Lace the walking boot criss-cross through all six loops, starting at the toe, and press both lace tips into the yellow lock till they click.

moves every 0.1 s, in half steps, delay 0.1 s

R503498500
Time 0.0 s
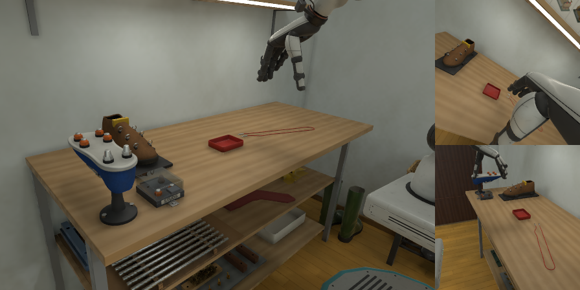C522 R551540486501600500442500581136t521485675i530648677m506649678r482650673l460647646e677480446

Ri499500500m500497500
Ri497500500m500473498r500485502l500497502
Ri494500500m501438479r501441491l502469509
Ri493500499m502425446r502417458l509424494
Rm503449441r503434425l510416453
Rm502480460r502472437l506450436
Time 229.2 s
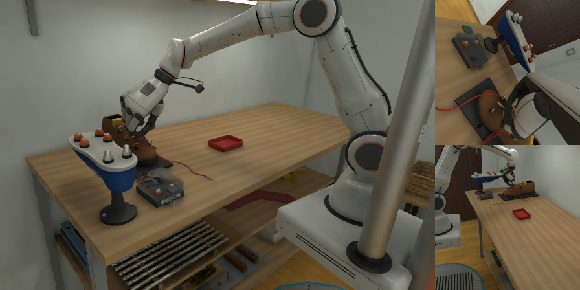C522 R441589481472591531448513415000t524557655i526574657m509562595r486558585l470557578e560494446

R502500509511476509500t501504498i501496498m500501499r500501498l500501499
R504502507511480512500t501505498m500501498l500501498
R505502506509486510500m500500498r500501497l500501498
R507506505507492507500t500504498
R506506503504496504500t500503499i500497499r500500499l501500500
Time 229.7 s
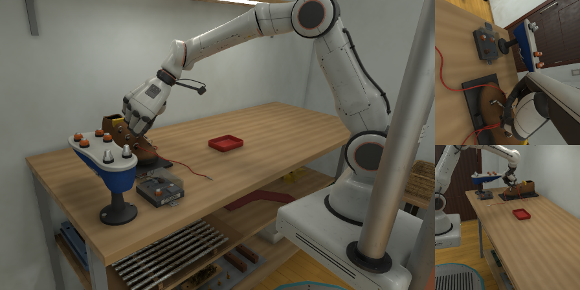C522 R441590483459585532464518408000t525557655i527574657m510563593r486560583l469558575e561493446

R504504502501498501500m500500502r500500502l501500501
R503500500t500503498r500499502l501499502
Rm499500503r500499502
R503498500
hold
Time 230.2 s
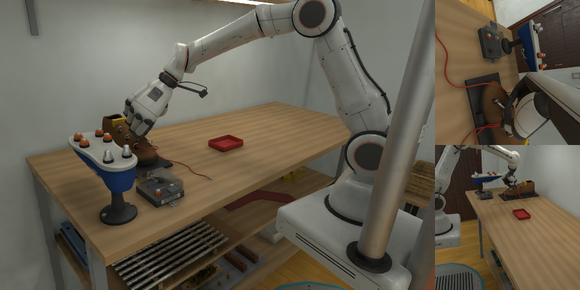C522 R441591484458584533465518408000t524557655i526574657m509562596r486559585l470557577e561493446

hold
R501498499
R503498497
R504500496
R506500495
R507502496497500500500
R509504498
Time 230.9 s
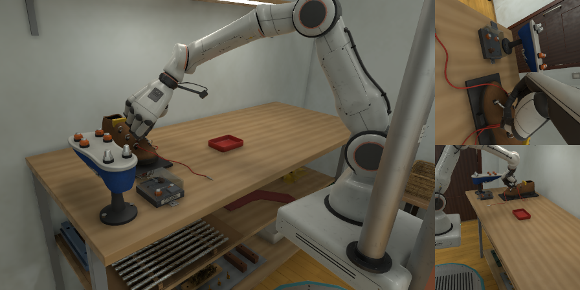C522 R442591483458585533465518408000t524557655i526574657m509562596r486559585l470557577e561493446

R509504498497502497500
R509502498
R506502497499502499500
R504500499499502499500
hold
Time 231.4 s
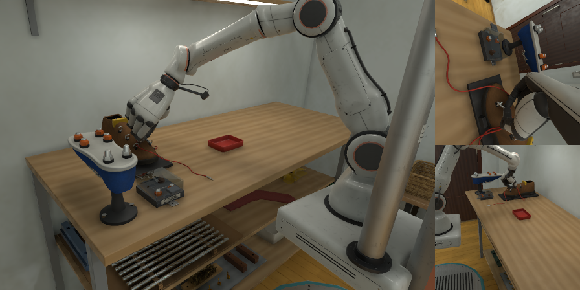C522 R443593482460586531464516408000t524557655i526574657m509562596r486559585l470557577e561493446

R504498499
hold
hold
R503498500497502500500
R504500502493504498500
